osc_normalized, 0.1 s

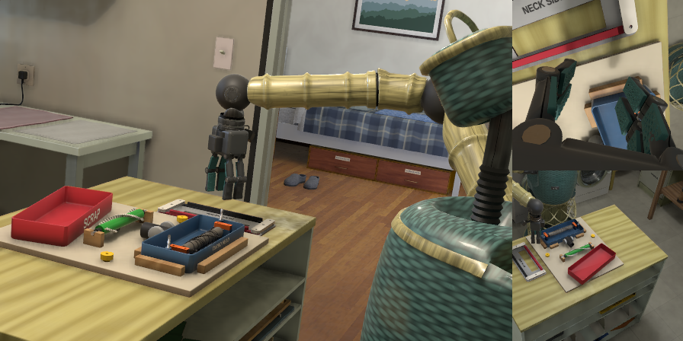R 826 -159 114, 0 -1 -100, -99 13 -1, 64. Camera -547 1063 575, 70 -68 -22, -67 -73 11

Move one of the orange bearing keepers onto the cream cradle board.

[-0.118, 0.102, -0.002, 0.000, 0.000, 0.200, -0.14]
